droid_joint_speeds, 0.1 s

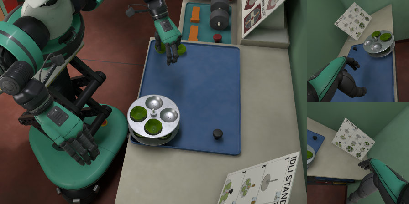R joints 30 98 17 113 93 -87 30, 447 -394 319, 0 0 -100, 99 -10 0, 96, tips 15 -12 123, 21 106 124, 4 106 125, -13 107 122, -28 104 102. L joints 117 68 -95 133 79 -62 39, 448 127 156, 0 -2 -100, -85 52 -1, 63, tips 15 -8 125, 24 -86 126, 6 -86 125, -10 -40 66, -22 -39 59. Torso joints 182. Base. Camera 827 -714 1073, -28 54 -79, 90 44 -1

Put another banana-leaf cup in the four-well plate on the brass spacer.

[0.01, -0.01, 0.00, 0.01, -0.01, -0.02, 0.00, 0.00, 0.000, 0.000, 0.000, 0.000, 0.000, 0.000, 0.000, 0.000, 0.000, 0.000, 0.000, 0.000, 0.000, 0.000, 0.000, -0.06, 0.77, 0.09, 0.15, 0.02, -0.08, -0.21, 0.34, 0.000, 0.000, 0.000, 0.000, 0.000, 0.000, 0.000, 0.000, 0.000, 0.000, 0.000, 0.000, 0.000, 0.000, 0.000, 0.000, 0.000, 0.000, 0.00]
